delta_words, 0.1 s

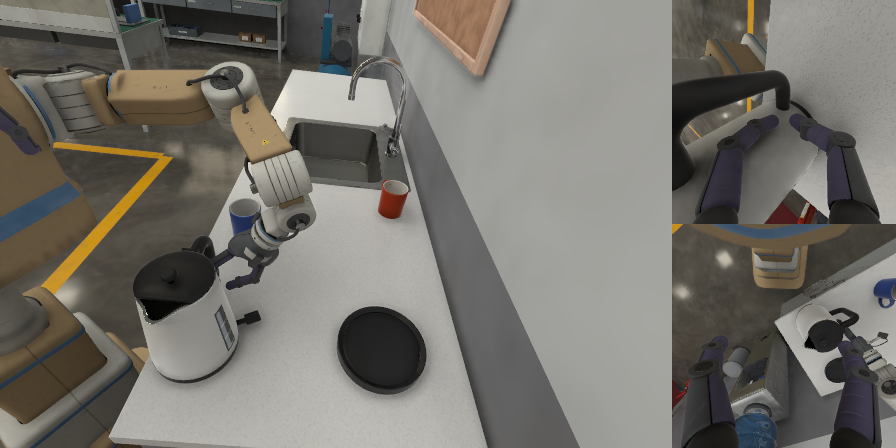R -364 193 267, 0 100 0, 56 0 83, 126, tips 0 -74 146, 0 74 147. L -173 528 420, -57 82 -6, 80 57 18, 12, tips 0 15 146, 0 -14 146. Camera 1527, 6 64 76, 100 -10 0

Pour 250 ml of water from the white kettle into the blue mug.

R right 0 tipaway 0 L left 26 down 1 away 2 tipnear 1 cw 3 tipleft 6 open 1t500500500i500500500
